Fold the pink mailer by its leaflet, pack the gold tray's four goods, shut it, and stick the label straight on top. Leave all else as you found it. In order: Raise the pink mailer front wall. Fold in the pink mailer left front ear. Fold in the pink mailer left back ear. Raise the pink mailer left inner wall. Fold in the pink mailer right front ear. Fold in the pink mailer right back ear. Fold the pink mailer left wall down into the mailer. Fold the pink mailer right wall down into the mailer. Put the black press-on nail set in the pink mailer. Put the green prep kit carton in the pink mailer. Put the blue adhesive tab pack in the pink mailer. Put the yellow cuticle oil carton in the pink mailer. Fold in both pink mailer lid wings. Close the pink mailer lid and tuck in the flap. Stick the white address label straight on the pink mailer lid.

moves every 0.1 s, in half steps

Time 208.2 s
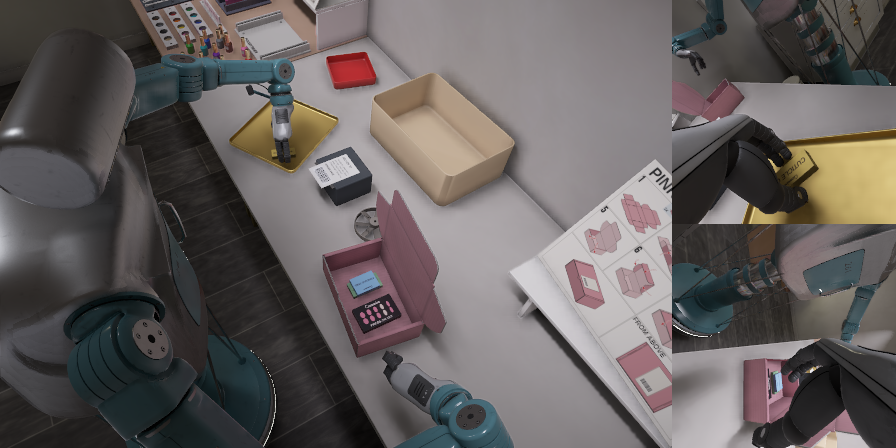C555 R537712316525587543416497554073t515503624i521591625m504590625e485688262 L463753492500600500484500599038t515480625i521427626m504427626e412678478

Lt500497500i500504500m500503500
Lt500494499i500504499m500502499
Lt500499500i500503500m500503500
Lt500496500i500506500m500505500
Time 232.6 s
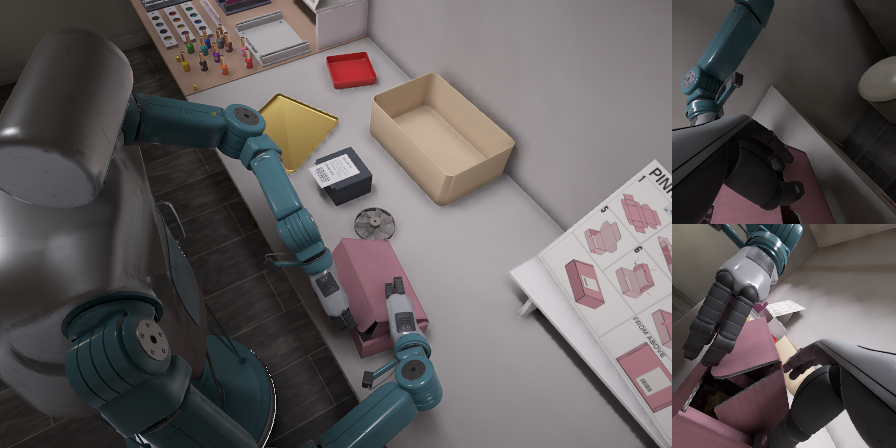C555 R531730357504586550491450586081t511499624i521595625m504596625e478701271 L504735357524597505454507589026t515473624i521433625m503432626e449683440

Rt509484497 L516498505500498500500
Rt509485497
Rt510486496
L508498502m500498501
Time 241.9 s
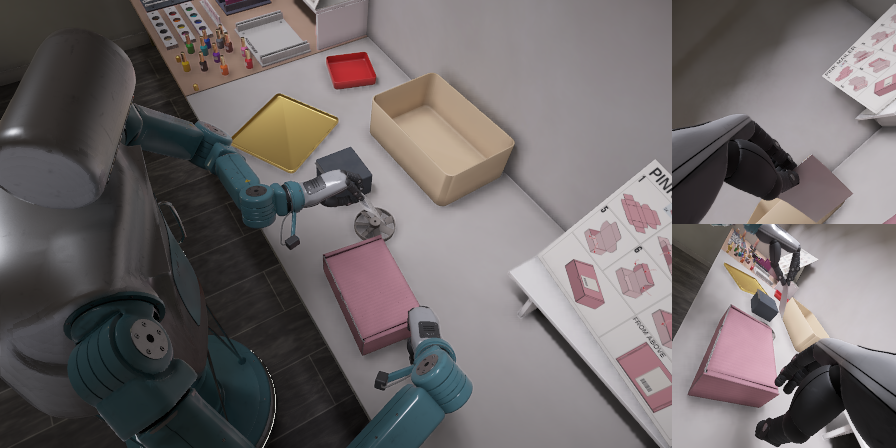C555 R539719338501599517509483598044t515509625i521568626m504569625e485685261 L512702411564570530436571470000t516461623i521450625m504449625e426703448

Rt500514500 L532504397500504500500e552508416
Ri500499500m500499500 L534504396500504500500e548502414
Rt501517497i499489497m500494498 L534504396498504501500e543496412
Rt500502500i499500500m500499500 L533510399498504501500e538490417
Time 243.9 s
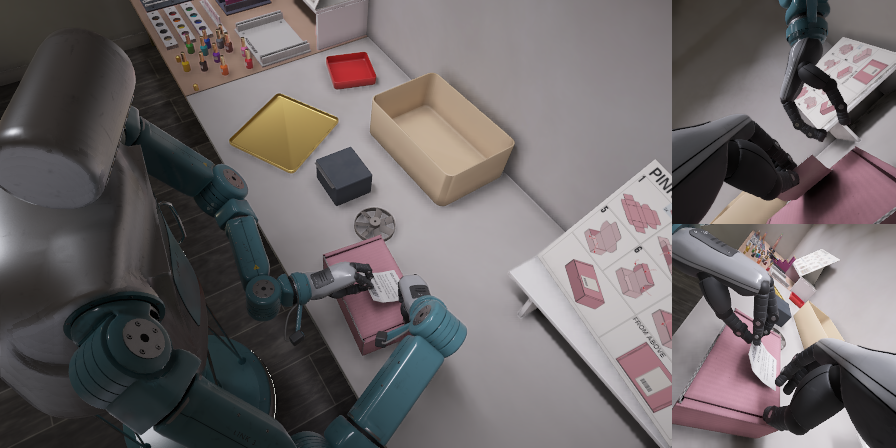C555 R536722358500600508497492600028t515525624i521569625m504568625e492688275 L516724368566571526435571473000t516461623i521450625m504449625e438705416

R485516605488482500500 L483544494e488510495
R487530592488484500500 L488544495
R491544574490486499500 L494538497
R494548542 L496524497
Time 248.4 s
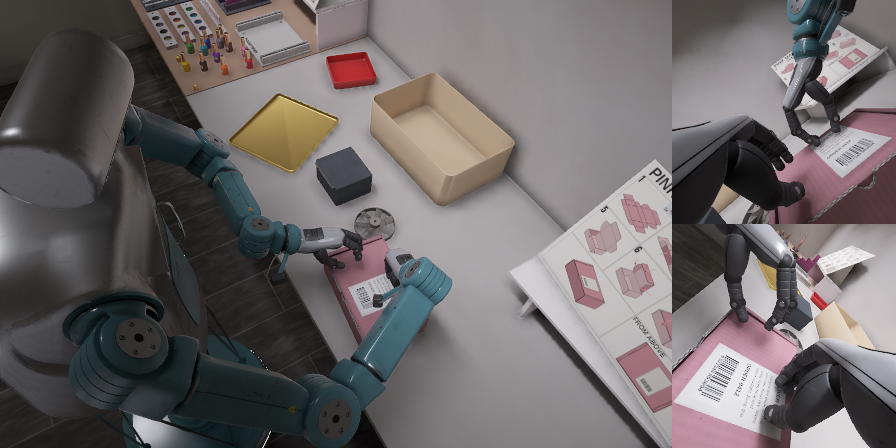C555 R533735376501600501486499599026t515527625i521569626m504568625e496691297 L508731390551586498417549473026t515474624i521433625m504433625e424705446

R500518496m500505501 L504526523494504506500e488494523
R500512496t499497501 L505532509e491502505
R488510491t499497501 L503528501
R471510484t499497501i500499500 L501524502
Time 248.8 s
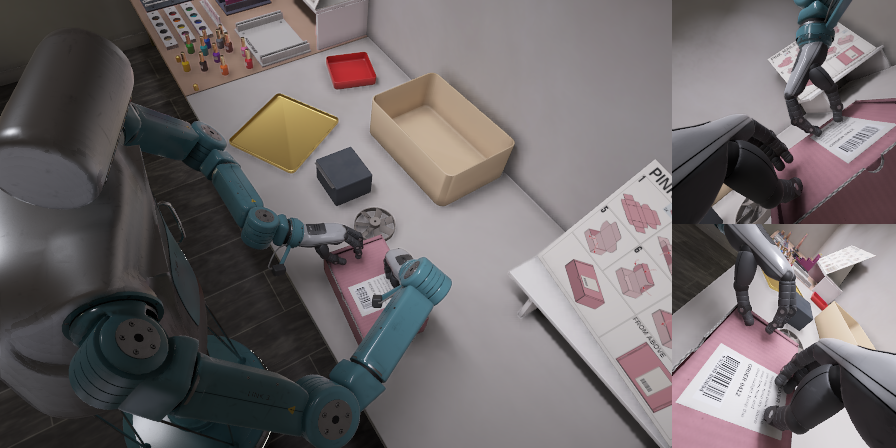C555 R532735376501600501486500599029t514525625i522569626m504570625e495691296 L508734392550587494416547473020t516468623i521433625m504433625e422704449

R457510480t501497500i499499500 Lt499507502
R451510477m500501501 Lt498510502
R448510476t502499500m500500501 Lt498512503
R448510476t502500500m500499501 Lt498514503
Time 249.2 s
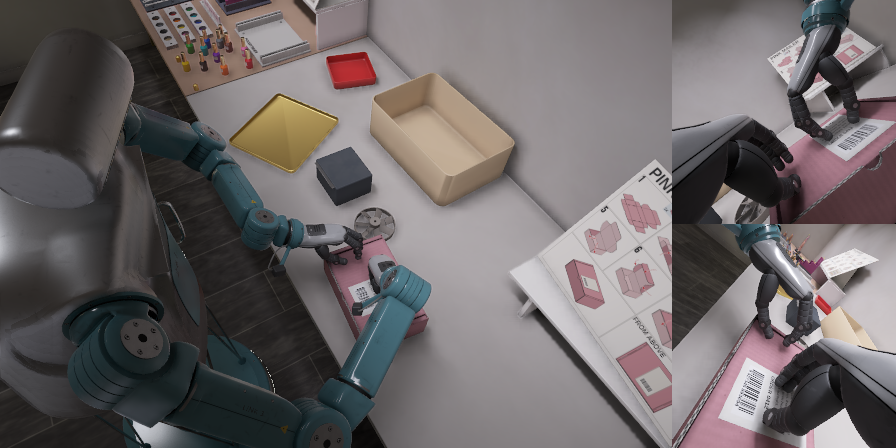C555 R523735372501600501486499599031t514523625i521568626m504571626e492694288 L508735392550587495416547473018t516466622i521433625m504433625e422705449

R448510476t501501500 Lt498516503
R451510477m500499501 Lt497517503
R463510484t502501500 Lt497518503
R481510490t502501500 Lt497520503
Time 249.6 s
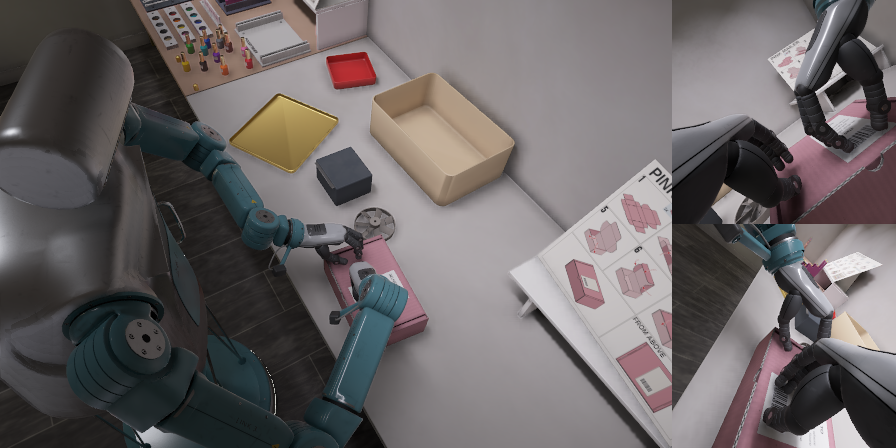C555 R513736368501600501486499599029t515524625i521568626m504569626e488696281 L509735392550587495416547473019t516467623i521433625m504433625e422705449

Rm501500501 Lt497521503
R498508497t500501500m501500500 L501518502t496522503
R498494497 L501506502t496523503
R500468496 L498488501t496523503
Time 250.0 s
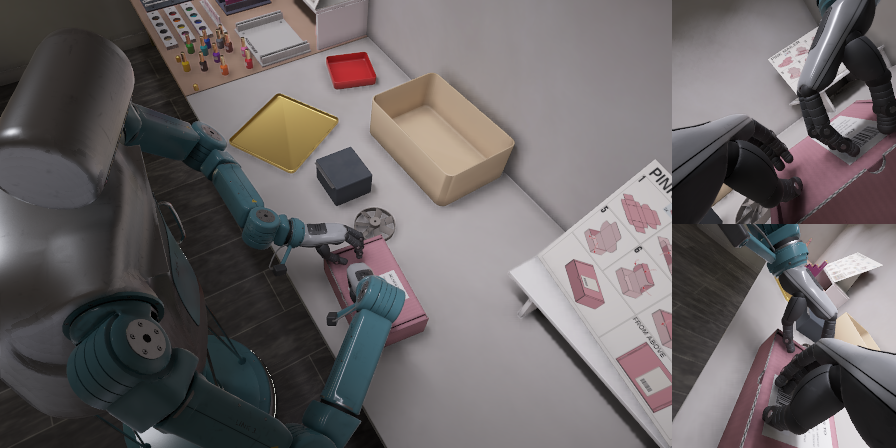C555 R512735367500600500486500599028t516525625i521568626m504569626e488696280 L509734393550587495416547473022t516470624i521433625m504433625e422704449

R513444482503504501500t499495500i500505500m500505500 L493464508504502503500t496529501i500494500m500494501
R526440453507510501500t499489500i500511500m500511500 L485444522505504502500t498530497i500488500m500488500e504474532
R540450427510518501500t500489500i500511500m500511500 L479440539508508502500t501509498i500488500m500488500
R546462415512520500500t500492500 L469456559512512505500t502494499
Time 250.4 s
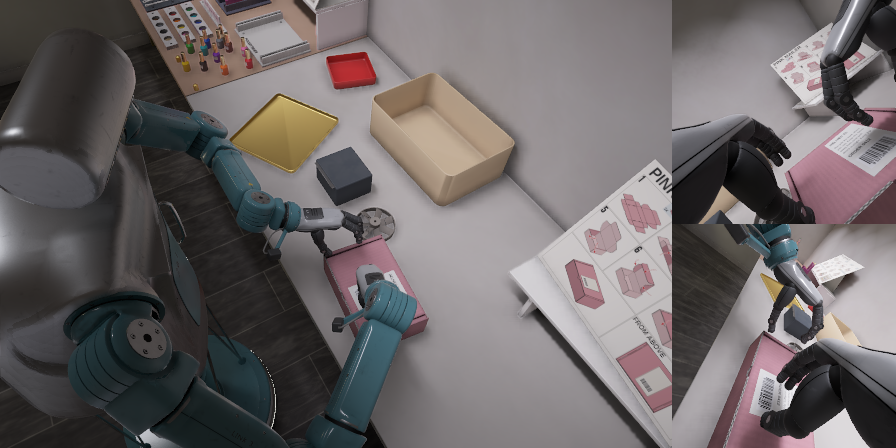C555 R518724358500600505493495600045t515517625i521577626m505578626e488691272 L506724397548588496414546477063t513501624i521423625m504423625e422700456

R549470411513520499500 L462468572515516506500t502486500
R550472410513522499500 L460472575516516507500e454442578
R547474416512520500500 L465474565513514507500e458442565
R538480433510516501500 L473480550510510506500e463454548
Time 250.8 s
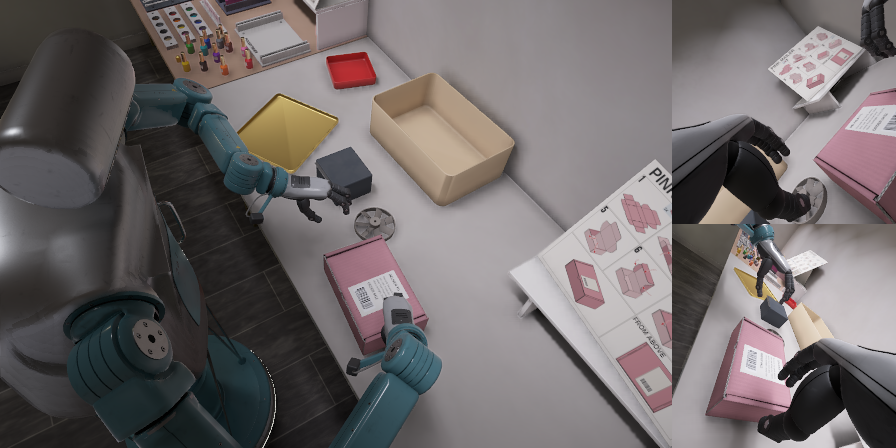C555 R527718342502599514507486599051t515514625i521580626m505580626e482684256 L498718411544590500411544491053t515488624i521420625m504420625e413688471

R524488457507510501500 L482488533506506503500
R512494480 L493496516
hold
hold
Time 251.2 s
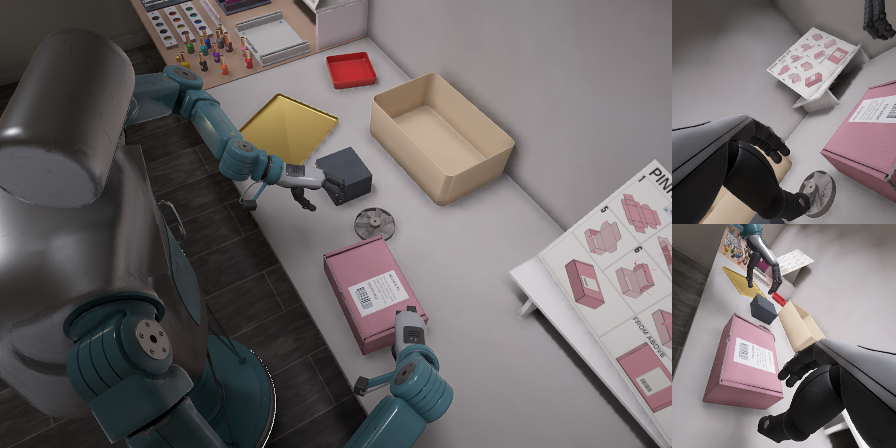C555 R532715334502598518513482598051t515513625i521580626m505580626e480682253 L495716417543590502410543496053t515487624i521420625m504420625e409685475

hold
hold
R498502501
hold
R498502501 L498502501
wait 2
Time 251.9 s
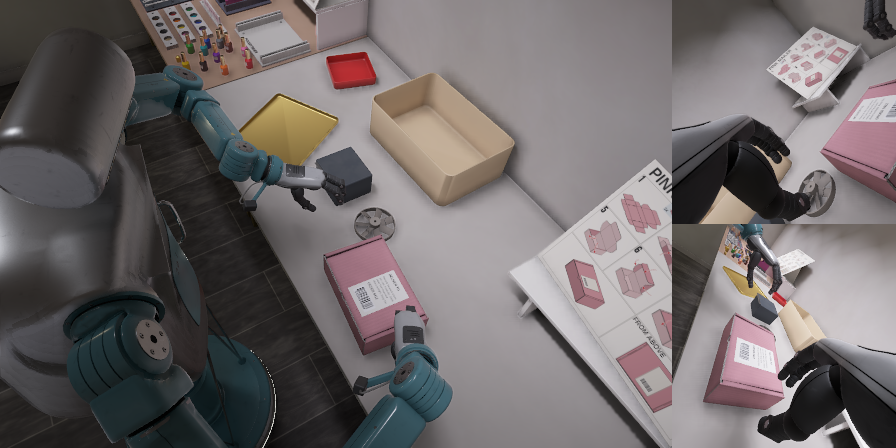C555 R531715335502598518513482598051t515513625i521580626m505580626e480682253 L495716417543590502410543496053t515487624i521420625m504420625e409685475

hold
hold
hold
hold
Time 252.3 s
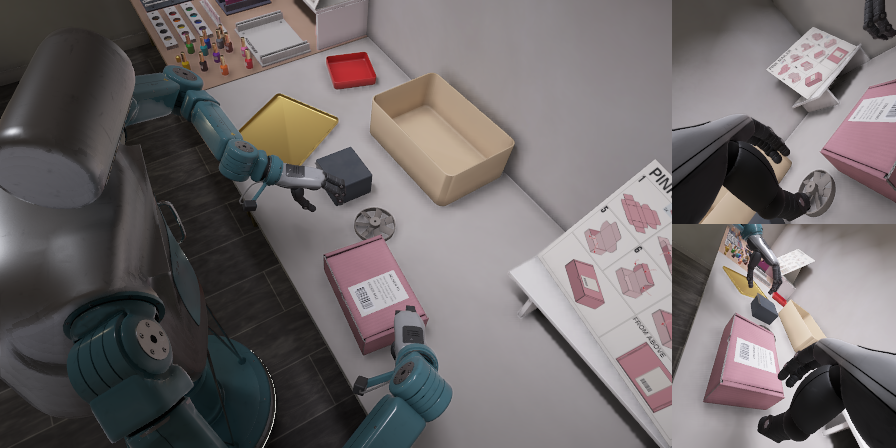C555 R531715335502598518513482598051t515513625i521580626m505580626e480682253 L495716417542591502410543496053t515487624i521420625m504420625e409685475

hold
hold
hold
hold
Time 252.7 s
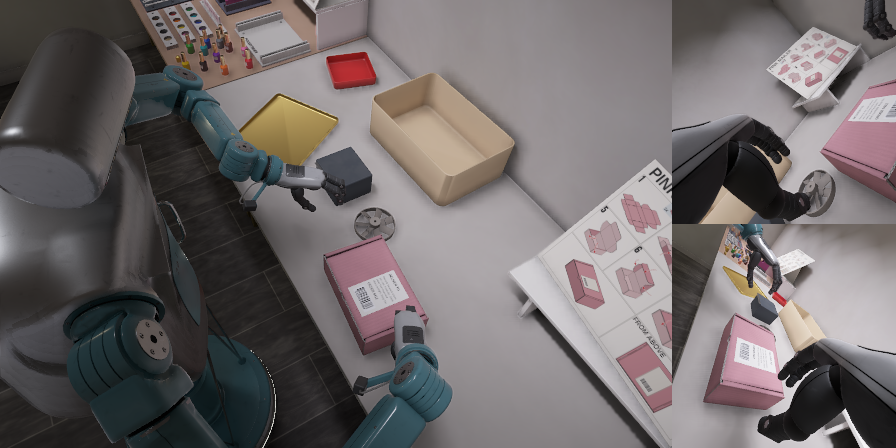C555 R531715335502598518513482598051t515513625i521580626m505580626e480682253 L495716417542591502410543496053t515487624i521420625m504420625e409685475

done
